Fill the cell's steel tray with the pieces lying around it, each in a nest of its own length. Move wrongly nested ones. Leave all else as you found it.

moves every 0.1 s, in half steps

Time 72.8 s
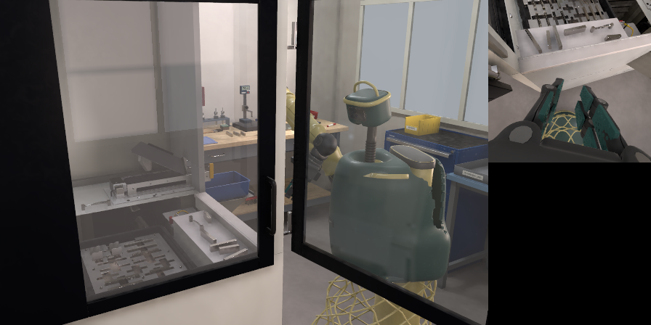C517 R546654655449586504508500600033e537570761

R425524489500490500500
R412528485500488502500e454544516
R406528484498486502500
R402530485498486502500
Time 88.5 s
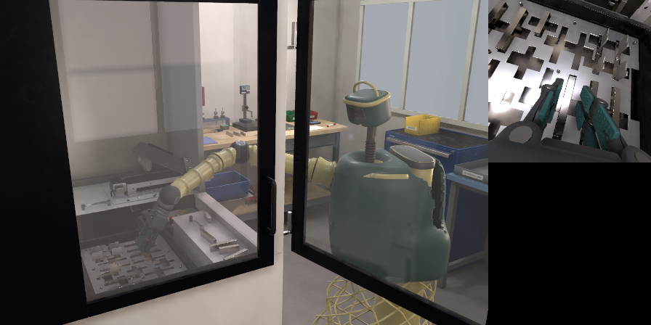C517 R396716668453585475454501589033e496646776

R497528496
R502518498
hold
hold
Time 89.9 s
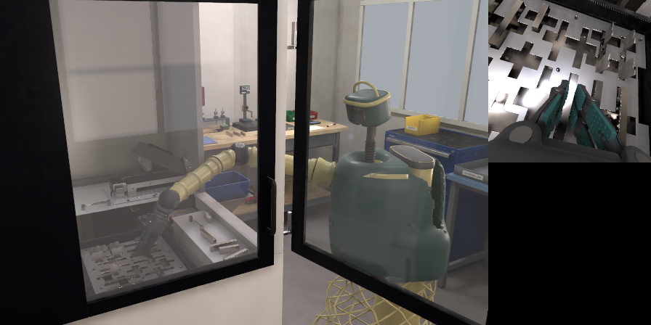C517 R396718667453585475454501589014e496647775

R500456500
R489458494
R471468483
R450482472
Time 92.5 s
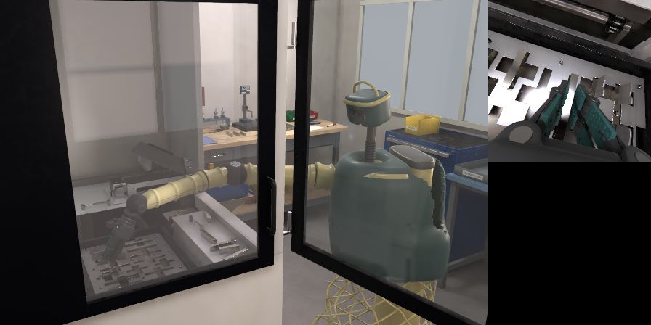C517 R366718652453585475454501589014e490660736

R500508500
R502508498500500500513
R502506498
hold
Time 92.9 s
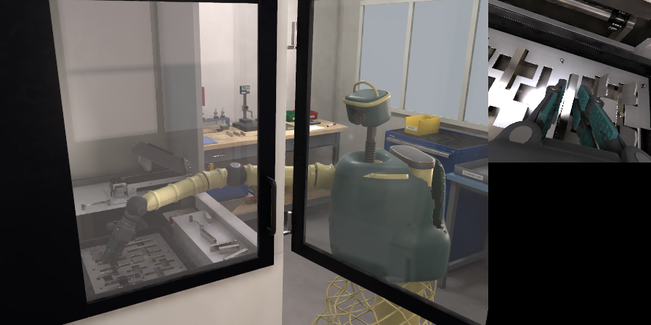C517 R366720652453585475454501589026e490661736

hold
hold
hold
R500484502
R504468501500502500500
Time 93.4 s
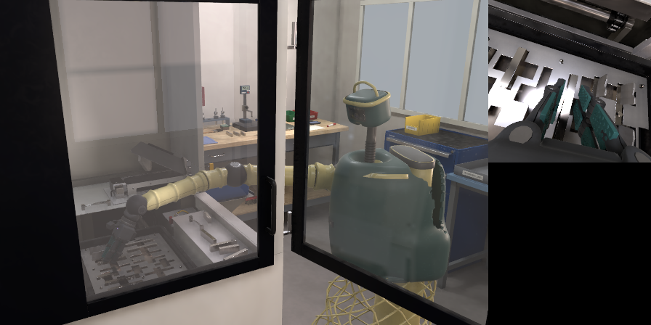C517 R366718652453585475454501589027e490660736

R517456505500508500500
R534456508500514500506
R551460513500524498500
R566468517500532498500
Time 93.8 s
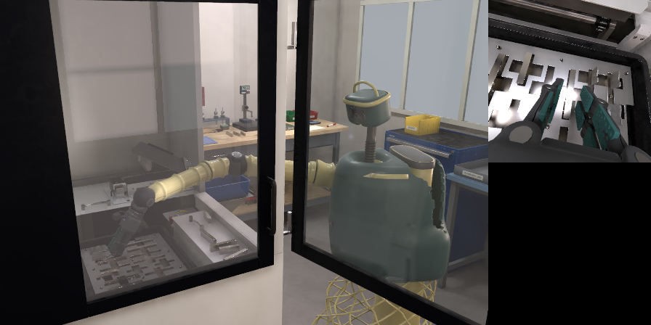C517 R374709654450585481467501594033e491650744

R572474518500536498500
R574476519499536496500
R577476521499536496500e514448534
R577474521499538496500
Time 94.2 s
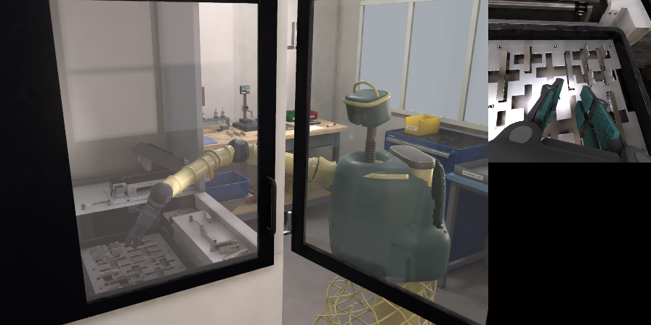C517 R391704659447585495493502600033e494637754

R577476521499538496500
R576474519501538496500
R576476519501538496500
R576476519501538496500
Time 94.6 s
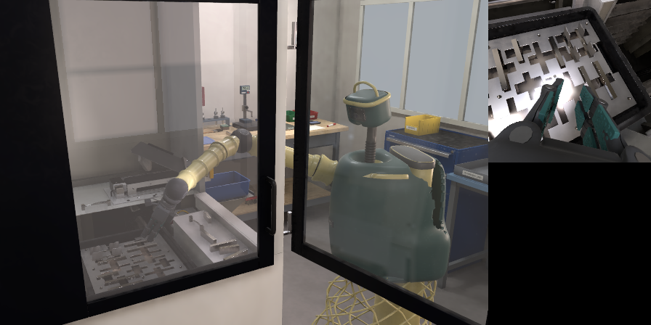C517 R407698663449586509522503598033e498626758

R576476519501538496500
R576474519499538496500
R576476519499538496500
R577476521501538496500
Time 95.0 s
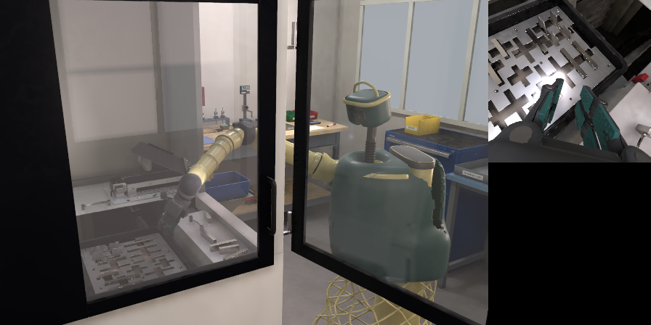C517 R424693668455586522548503588033e502617760

R577476521501538496500
R576474519501538496500
R576476517501538496500
R574476515499536496500e511478502
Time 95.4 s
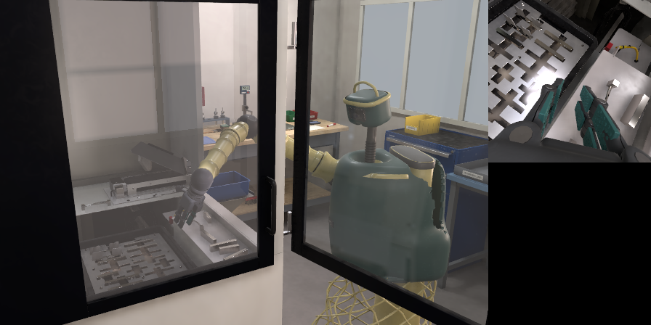C517 R440688672463587533570502571033e506610761

R568478516499534496500
R560480516501530496500
R551484511501526496500
R540488507502520498500
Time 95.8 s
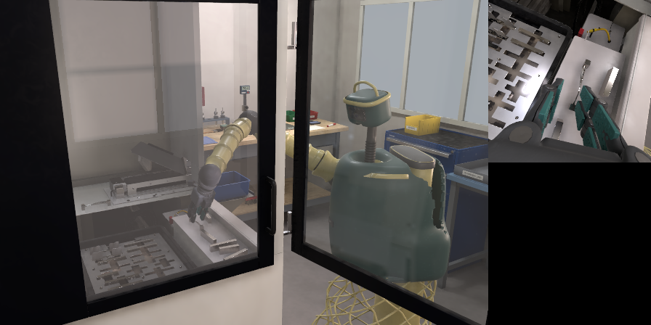C517 R452684675472587540583501556033e508605762

R529490505500514498500
R521494504500510498500
R511496502500506498500
hold
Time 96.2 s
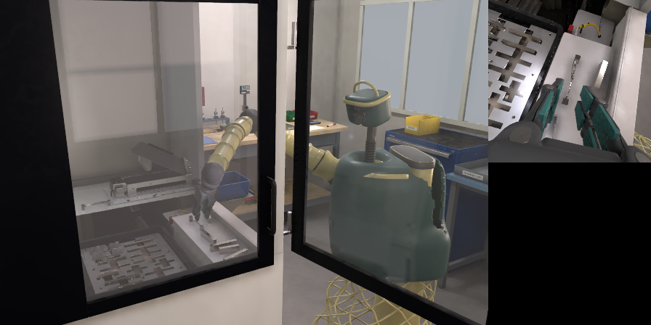C517 R456682676475588541586501551033e509603763

hold
hold
R496516503
R495530505500502500500
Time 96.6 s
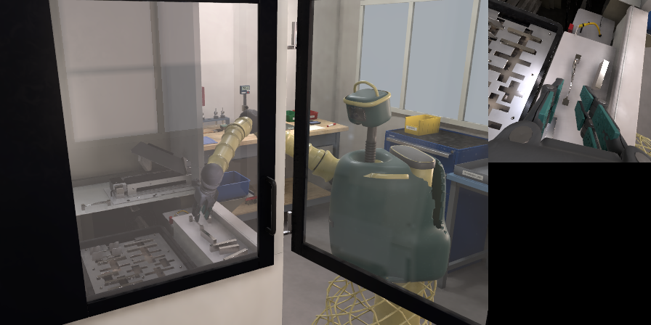C517 R456685677476588541587501550033e509604763

R495538507
R497536505
R498528502
R500518500
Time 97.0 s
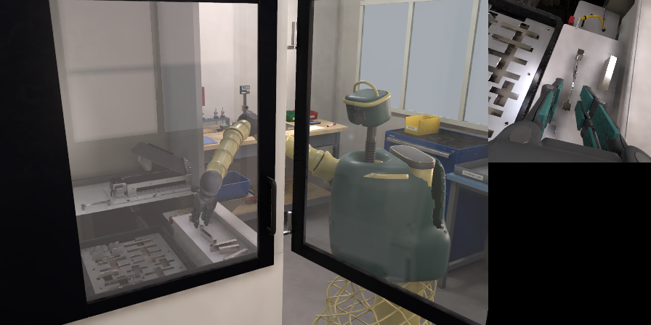C517 R455692677476588541587500549033e507607762

R502510500
hold
hold
R500498500500500500467
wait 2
R500500498
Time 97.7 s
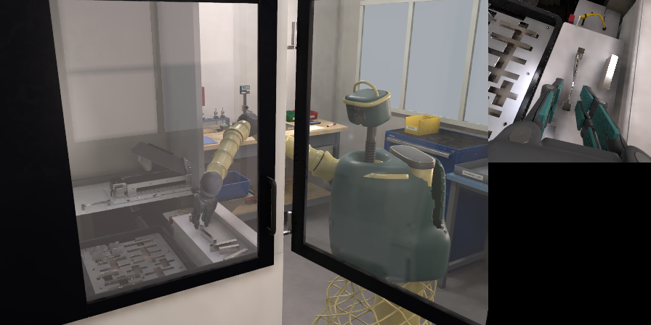C517 R455692678476588541587501550033e507608763

hold
hold
hold
hold
R500498500
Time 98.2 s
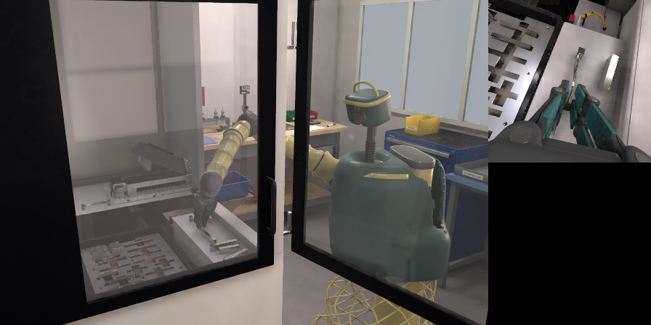C517 R455692677476588541587501550013e507608762

R500484500e501500504
R500470500500498500500
R493464497500492500500
R485466495502486500500
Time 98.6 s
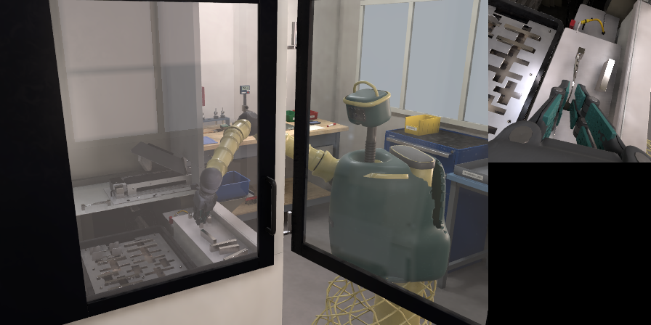C517 R455688677475588541586501551013e508606763

R472478491502478502500
R463490486500468502500
R461496485500464500500
R461498487500464500500
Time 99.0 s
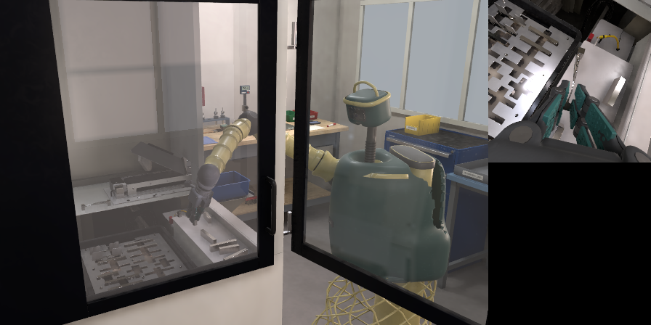C517 R447684675467588535573500569013e508606764

R461504487500464502500
R463510486500462502500
R465516486500462500500
R467520486498464500500
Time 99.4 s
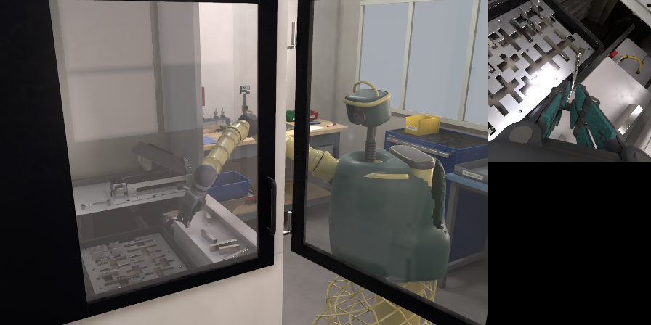C517 R439686672459588525551499586013e506610766

R467524487498464502500
R468526489500462502500e490532524
R470528489500462500500
R469528487498462500500
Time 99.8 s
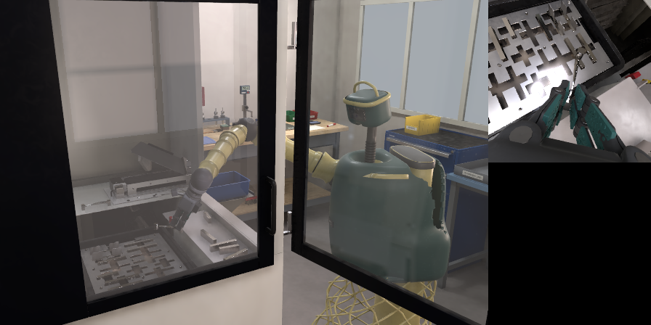C517 R433691670454588514529500596013e504616770

R469528487498462500500
R472528489500464500500
R472528489500464502500
R469528487498464502500
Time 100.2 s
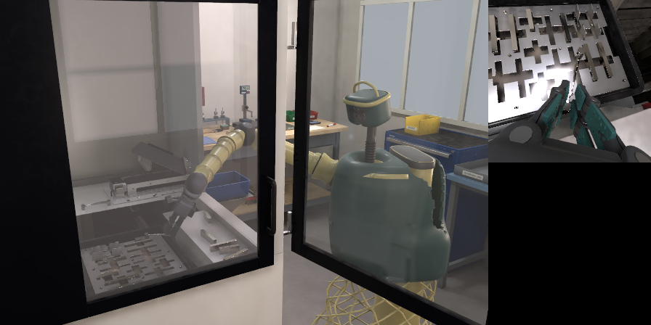C517 R425698667452588500499500600013e502622774

R469526487498462500500
R472528489500462500500
R474530490500466500500
R476530490500470500500
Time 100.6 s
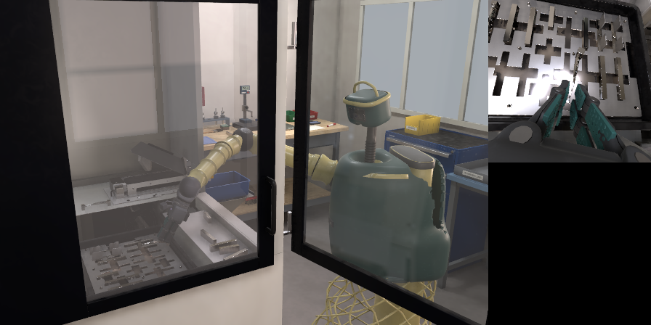C517 R419704664454588487472500596013e500630776

R478528492498474502500
R483526493498480502500
R489522494500484500500
R493518495500488500500
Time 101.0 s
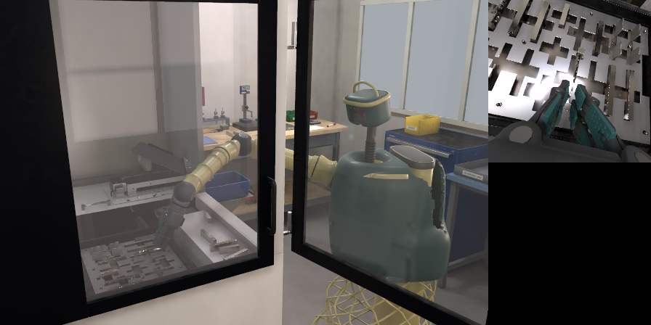C517 R415710663457588479457500590013e499636777

R495514497
R498510500500498500500
R500506500500498500500
hold
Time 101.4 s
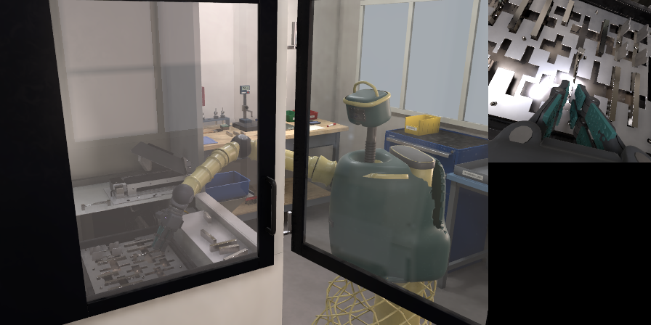C517 R414713663458588477454500589013e498638777

hold
hold
R500500498
R500504498500500498500
R502508498
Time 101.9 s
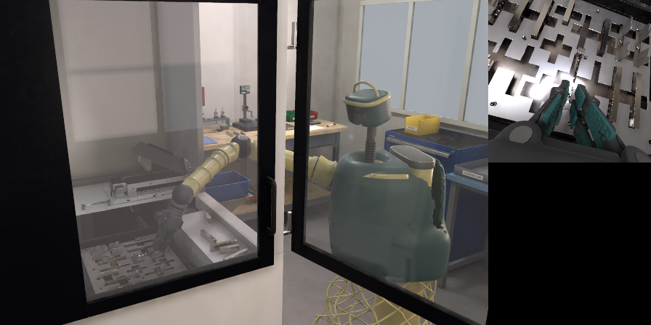C517 R414713662458588477453501589013e498638777

R502510498500500498500
R500512498
R500512498
R500510500
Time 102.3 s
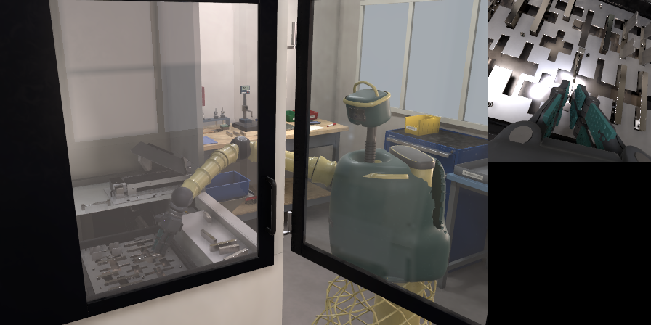C517 R414716662459588477453501588013e498639776

R502508500
R502510500
R500510500502500500514
hold
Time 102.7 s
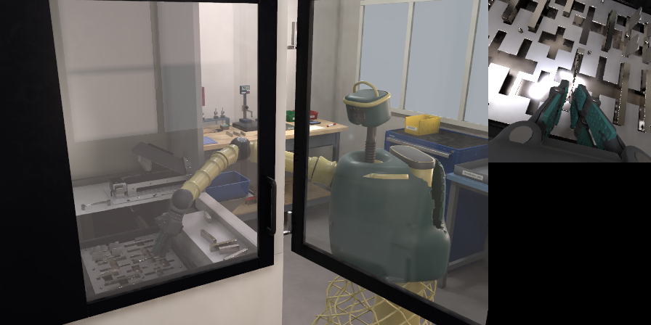C517 R414718662459588478453501588015e497640776

hold
hold
hold
hold
R500484500
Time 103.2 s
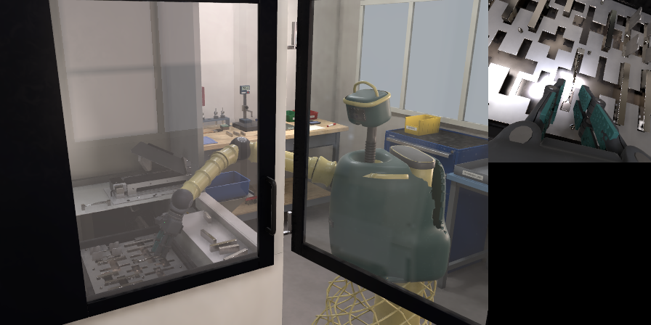C517 R414718662459589478453501589027e497640776

R502468500
R509456496498508500500
R517456495500516500506e506476497
R528460495500524502500e507468493
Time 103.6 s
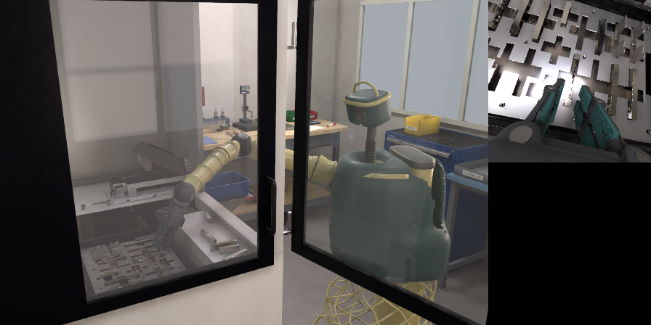C517 R416709662457588481461501592032e498636776

R533466494500530502500
R537468493500534500500
R539468493500536500500
R539470493502536500500
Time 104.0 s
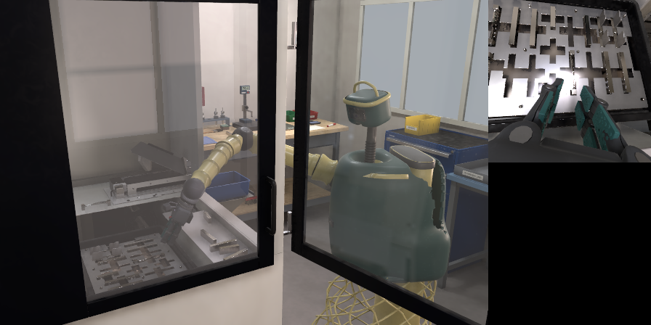C517 R424702661453588492486501599033e500627773

R539470493502536500500
R541472493502536500500
R539472493500536500500
R539472493500536500500
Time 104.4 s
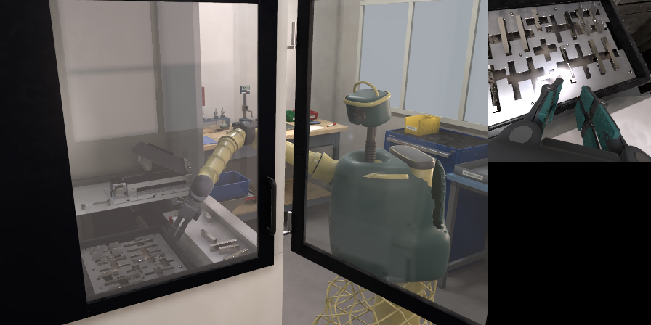C517 R433696659452588505513501599033e502619766

R541472493502538500500
R543476492502538500500
R545478490502536502500
R545482492502536502500
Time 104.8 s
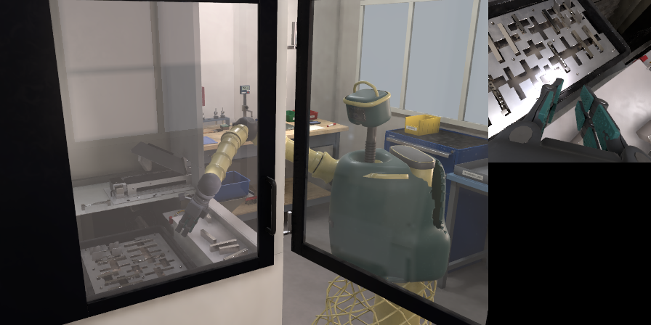C517 R443691658455587519539500592033e504612758

R545484492500536500500
R547488492500536500500
R549488491500536500500
R547488492502536500500
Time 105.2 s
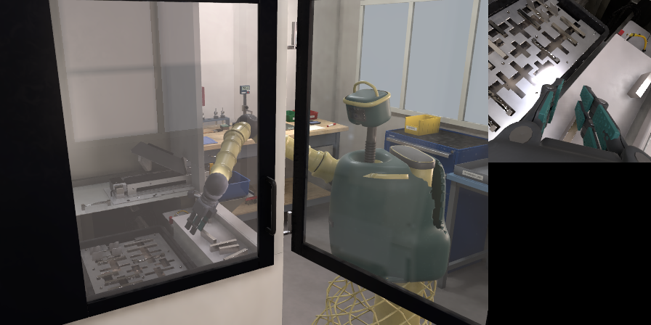C517 R453688656461587531563501578033e506607751

R547488492502536500500e502492467
R543492490500532500500e501496473
R537494491500528498500
R530492495500524498500
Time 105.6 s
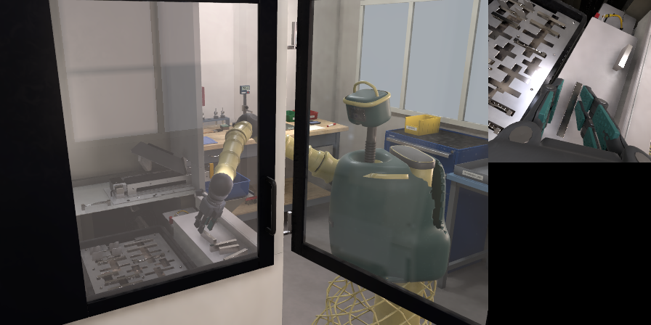C517 R462686654469587539579500561033e507605745

R526492495500518500500
R518496497500512500500
R512498498502510500500
R506498499
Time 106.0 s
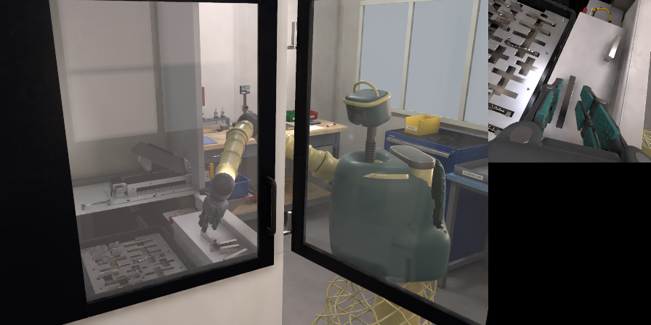C517 R465685654472586543584500554033e507604743

hold
hold
hold
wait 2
R497514505
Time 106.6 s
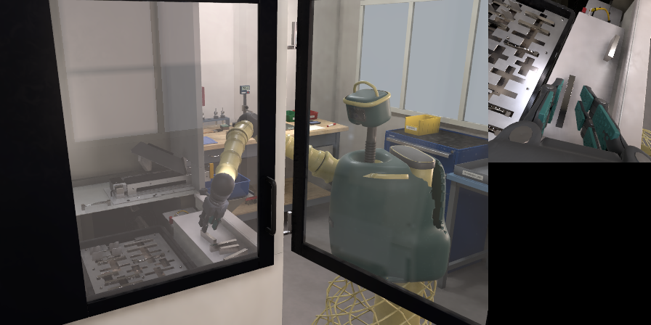C517 R465685654473586543584500554033e508604742

R494530509
R494540509
R495536505
R498528502
